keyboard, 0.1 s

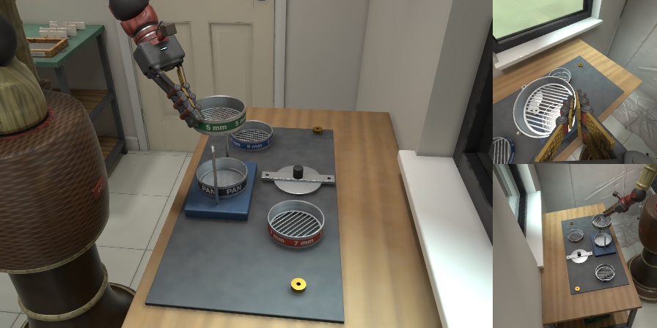R -122 448 838, 48 73 -48, -69 -1 -72, 3. Base. Camera 709, -1 57 82, 100 3 0

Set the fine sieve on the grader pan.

> w1 x3
